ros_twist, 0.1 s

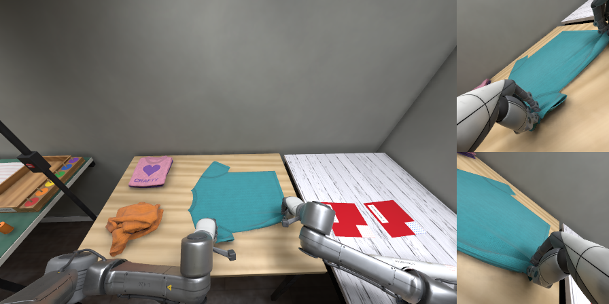R 482 -252 19, 0 0 -100, 100 1 0, 0, tips 19 50 131, 20 62 135, 6 59 134, -11 56 131. L 397 53 28, 0 0 -100, -100 0 0, 0, tips 19 -53 131, 29 -62 135, 6 -60 135, -12 -55 131. Base. Camera 139 -4 676, 76 -2 -65, -3 -100 0

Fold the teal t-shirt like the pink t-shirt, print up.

right_twist: {linear: {x: 0.011, y: -0.001, z: 0.026}, angular: {x: 0.00, y: 0.00, z: 0.00}}
right_gripper: {position: 0.000}
right_thumb: {thumb_x: 0.000, thumb_y: 0.000, thumb_z: 0.000}
right_index: {index_x: 0.000, index_y: 0.000, index_z: 0.000}
right_middle: {middle_x: 0.000, middle_y: 0.000, middle_z: 0.000}
right_ring: {ring_x: 0.000, ring_y: 0.000, ring_z: 0.000}
left_twist: {linear: {x: 0.025, y: -0.001, z: 0.041}, angular: {x: 0.00, y: 0.00, z: 0.00}}
left_gripper: {position: 0.000}
left_thumb: {thumb_x: 0.000, thumb_y: 0.000, thumb_z: 0.000}
left_index: {index_x: 0.000, index_y: 0.000, index_z: 0.000}
left_middle: {middle_x: 0.000, middle_y: 0.000, middle_z: 0.000}
left_ring: {ring_x: 0.000, ring_y: 0.000, ring_z: 0.000}
cmd_vel: {linear: {x: 0.000, y: 0.000}, angular: {z: 0.00}}
